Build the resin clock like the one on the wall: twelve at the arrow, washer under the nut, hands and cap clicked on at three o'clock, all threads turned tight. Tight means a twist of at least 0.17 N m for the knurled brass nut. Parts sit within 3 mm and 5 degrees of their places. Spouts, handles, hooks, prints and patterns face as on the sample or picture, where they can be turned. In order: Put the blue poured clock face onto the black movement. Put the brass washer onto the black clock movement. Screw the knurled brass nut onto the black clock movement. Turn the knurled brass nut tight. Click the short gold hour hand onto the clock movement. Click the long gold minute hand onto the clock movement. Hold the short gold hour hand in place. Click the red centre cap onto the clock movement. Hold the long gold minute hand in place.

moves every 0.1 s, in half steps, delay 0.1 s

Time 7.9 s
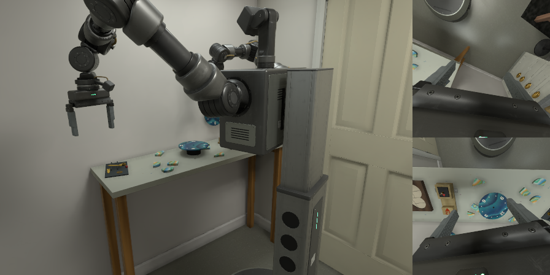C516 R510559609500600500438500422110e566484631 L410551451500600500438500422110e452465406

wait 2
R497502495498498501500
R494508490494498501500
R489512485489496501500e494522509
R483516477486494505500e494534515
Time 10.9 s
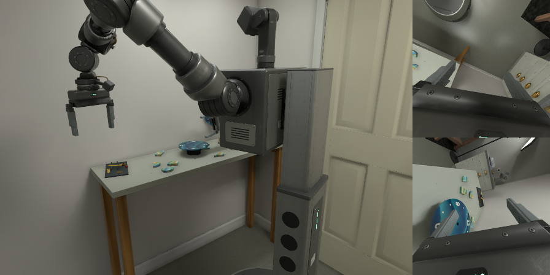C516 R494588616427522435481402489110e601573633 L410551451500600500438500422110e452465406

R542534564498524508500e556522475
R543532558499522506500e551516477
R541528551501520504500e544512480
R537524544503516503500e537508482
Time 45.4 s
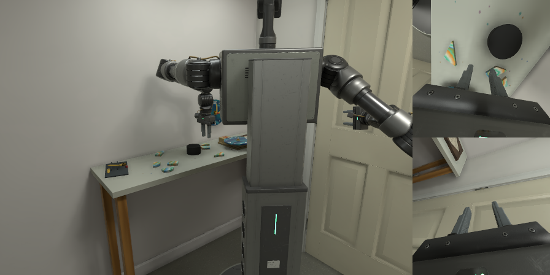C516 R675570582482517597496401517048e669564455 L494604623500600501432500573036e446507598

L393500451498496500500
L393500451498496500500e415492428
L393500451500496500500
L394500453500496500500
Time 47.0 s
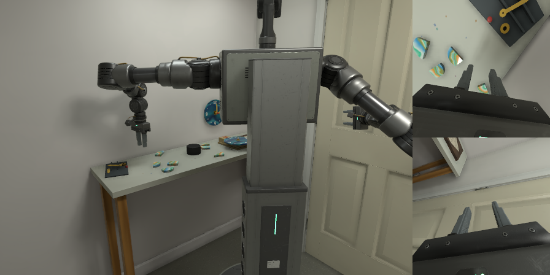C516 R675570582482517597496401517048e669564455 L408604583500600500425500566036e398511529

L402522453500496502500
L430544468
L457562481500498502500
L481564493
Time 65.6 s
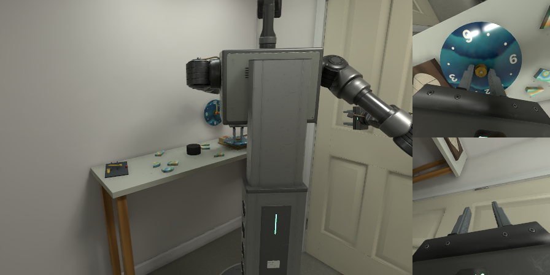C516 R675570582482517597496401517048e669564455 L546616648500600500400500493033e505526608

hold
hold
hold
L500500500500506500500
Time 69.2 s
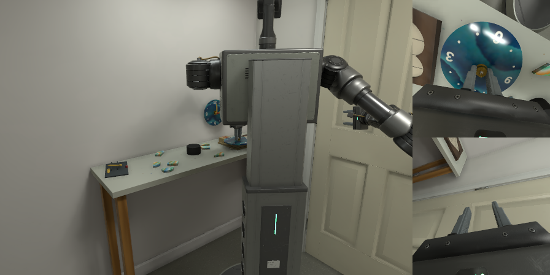C516 R675570582482517597496401517048e669564455 L546616648500600500432500426022e509513609

hold
hold
hold
L500496500
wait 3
L500498500502500500511
hold
L500498500500500500500
hold
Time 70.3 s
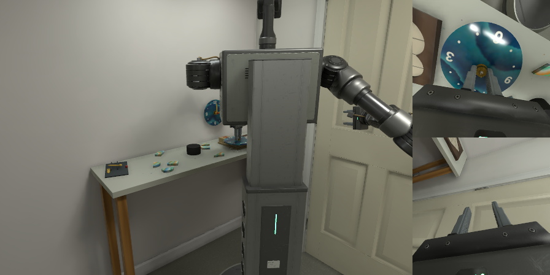C516 R675570582482517597496401517048e669564455 L546616648500600500432500426027e509513609

L499500498500486500500
L499500498500458500500
L500500500500428500500
L500500500500402500500
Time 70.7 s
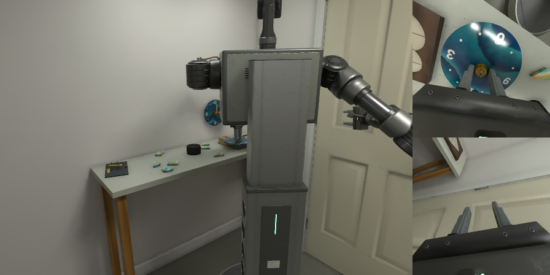C516 R675570582482517597496401517048e669564455 L546615647500600500447500415033e508514609

L500500500500388500500
L500500500500382500500
L500500500500380500500
L498500500500378500500
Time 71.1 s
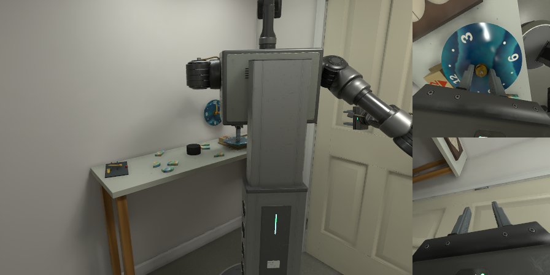C516 R675570582482517597496401517048e669564455 L546615648500600500511500401033e507518609

L498502500500380500500
L500500500500382500500e497516497
L500500498500380500500e495506497
L500498500502380500500e496498499
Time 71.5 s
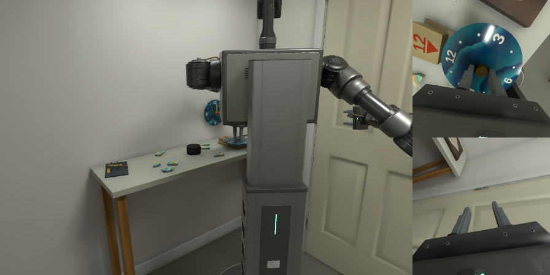C516 R675570582482517597496401517048e669564455 L546615647500600499581500442033e506524608

L500500500502380500500e498500500
L500500500500380500500e500502498
L500500500500378498500e498500501
L500500500500380500500e500498498
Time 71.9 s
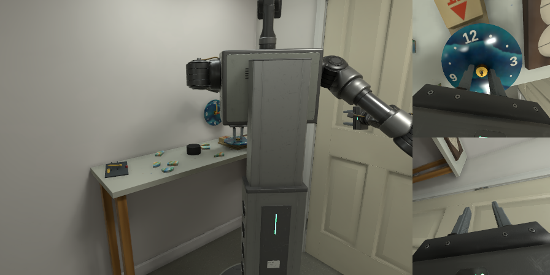C516 R675570582482517597496401517048e669564455 L546615647500600500598500521033e506524608

L500500500500380500500e504500501
L500500500500382500500e500502498
L500500500500380500500e499500498
L500500500500380500500e500498498
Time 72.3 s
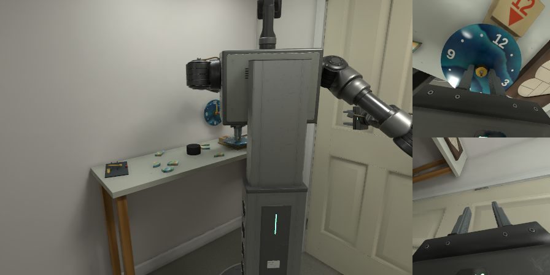C516 R675570582482517597496401517048e669564455 L546615647500600500550500586033e506524608

L500500500500378500500e500500498
L500500500500380500500e499502498
L500500500500380500500e500500498
L500500500500380500500e500496500
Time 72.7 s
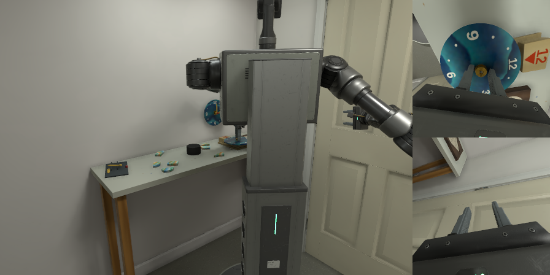C516 R675570582482517597496401517048e669564455 L546615648500600500460500592033e506524608

L500498500500380500500e500496500
L500498500500380498500e494504501
L500498500500388498500
L498502500500402500500
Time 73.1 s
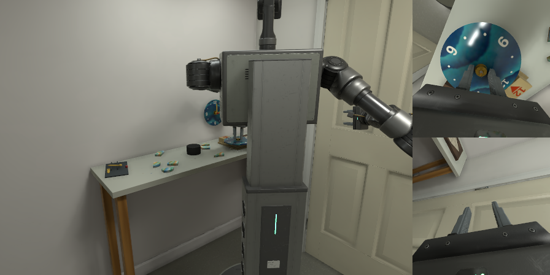C516 R675570582482517597496401517048e670564455 L546615648500600500409500542033e506524608

L498502500500428500500
L500500500500462500500
hold
hold
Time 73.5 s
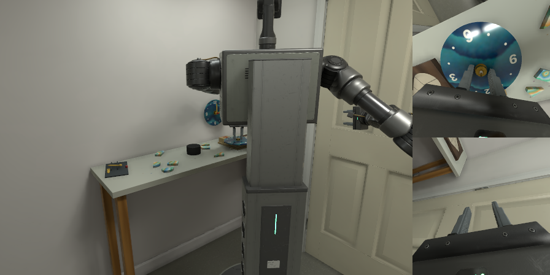C516 R675570582482517597496401517048e669564455 L546615648500600500400500491033e505527608

hold
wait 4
L500502500500500500467
hold
hold
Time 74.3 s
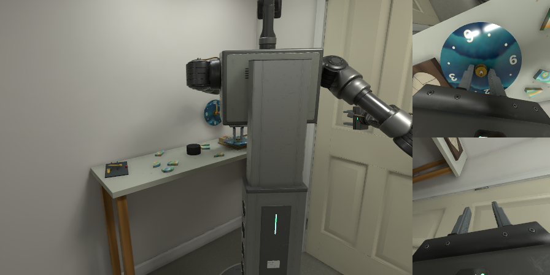C516 R675570582482517597496401517048e669564455 L546616648500600500400500491025e505527608

hold
L500500500500514500500
L500500500500542500500
L500500500500574500500e501480502
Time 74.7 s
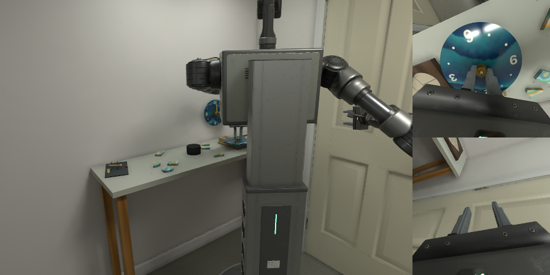C516 R675570582482517597496401517048e669564455 L546616648500600500400500494022e505527608

L500500500500598500500
L498498500500598500500
L500498500500576500500
L500498500500552500500
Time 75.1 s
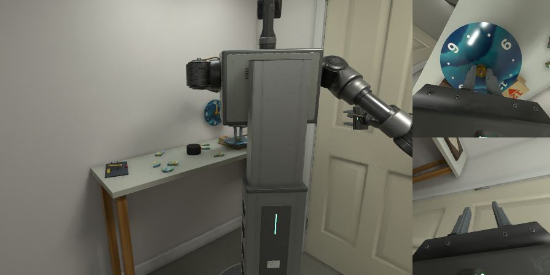C516 R675570582482517597496401517048e669564455 L546616647500600500414500551022e506523608

L500498500500542500500
L500498500500540500500
L500498500500538500500
L500498500500538500500
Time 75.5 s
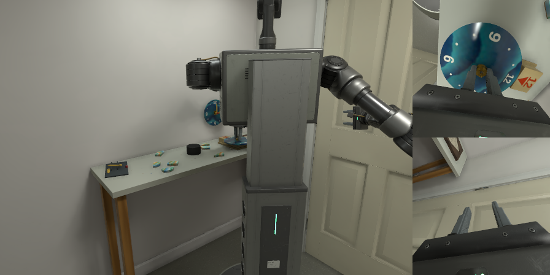C516 R675570582482517597496401517048e669564455 L546616648500600500436501576022e506521608

L500498500502540500500
L500498500502540500500
L500498500500540500500e506484501
L500498500500538500500
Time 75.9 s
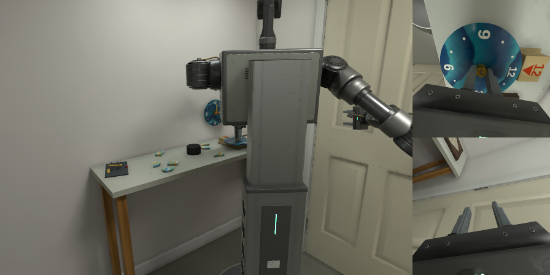C516 R675570582482517597496401517048e669564455 L546616648500600500459500591022e506520609

L500498500500538500500
L500498500500552500500
L500498500500582500500
L500498500500606500500e506484499
